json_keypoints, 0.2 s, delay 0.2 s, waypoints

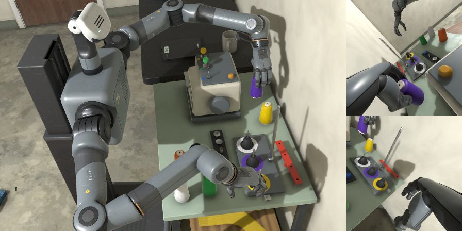R 538 -318 175, 0 0 -100, 92 38 0, 56, tips 17 10 123, 27 83 125, 6 83 125, -16 83 121. L 642 208 186, 0 0 -100, -12 99 0, 36, tips 17 -23 123, 26 -75 125, 6 -74 125, -14 -68 121. Camera 430 -995 1184, -9 71 -70, 100 4 -8
{"right": {"points": [538.4, -317.5, 295.3, 502.8, -332.2, 175.4, 573.2, -303.1, 175.2], "thumb": [16.7, 10.3, 123.1], "index": [26.8, 82.9, 125.0], "middle": [5.6, 83.0, 124.9], "ring": [-15.8, 83.1, 121.0]}, "left": {"points": [641.9, 207.6, 306.1, 638.9, 235.2, 186.1, 645.7, 180.0, 186.1], "thumb": [16.5, -22.5, 123.3], "index": [26.1, -75.3, 124.8], "middle": [5.6, -74.1, 124.6], "ring": [-14.5, -68.2, 121.1]}}

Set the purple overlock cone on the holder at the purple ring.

{"right": {"points": [538.2, -317.5, 295.2, 503.4, -331.9, 175.2, 573.1, -303.2, 175.2], "thumb": [16.1, 10.6, 123.0], "index": [27.3, 82.9, 125.0], "ring": [-15.9, 82.6, 121.0]}, "left": {"points": [614.6, 121.4, 343.2, 612.2, 141.2, 223.2, 617.1, 101.0, 223.3], "thumb": [20.7, -47.2, 115.4], "index": [24.1, -55.3, 119.8], "middle": [5.6, -62.4, 121.4], "ring": [-14.8, -68.1, 121.2]}}
